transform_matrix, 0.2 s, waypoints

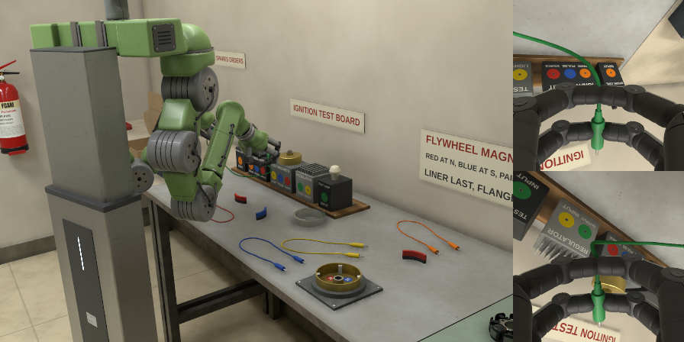R 457 -130 178, 68 0 -73, -30 91 -29, 0, tips 18 -5 128, 18 4 129, -18 10 128, -18 -11 128. L 470 142 226, 64 22 -74, -3 96 27, 0, tips 19 5 129, 18 -4 130, -18 -10 129, -18 10 129. Base. Camera -826 -1202 673, 71 63 -30, 65 -76 -5
right matrix: -0.670 -0.302 0.678 0.457 -0.416 0.910 -0.005 -0.130 -0.616 -0.285 -0.735 0.178; gripper: 0.000; thumb: 0.018 -0.005 0.128; index: 0.018 0.004 0.129; middle: -0.018 0.010 0.128; ring: -0.018 -0.011 0.128
left matrix: -0.769 -0.026 0.639 0.470 0.154 0.962 0.225 0.142 -0.621 0.271 -0.735 0.226; gripper: 0.000; thumb: 0.019 0.005 0.129; index: 0.018 -0.004 0.130; middle: -0.018 -0.010 0.129; ring: -0.018 0.010 0.129
base: 0.000 0.000 0.000

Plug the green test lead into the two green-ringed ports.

right matrix: -0.667 -0.302 0.681 0.454 -0.412 0.911 0.001 -0.136 -0.620 -0.280 -0.733 0.178; thumb: 0.018 0.017 0.107; index: 0.018 -0.029 0.092; middle: -0.018 -0.023 0.097; ring: -0.018 0.023 0.097
left matrix: -0.768 -0.027 0.639 0.467 0.157 0.961 0.229 0.136 -0.620 0.277 -0.734 0.229; thumb: 0.018 -0.019 0.107; index: 0.018 0.031 0.093; middle: -0.018 0.024 0.096; ring: -0.018 -0.024 0.096
base: -0.036 -0.047 -0.191
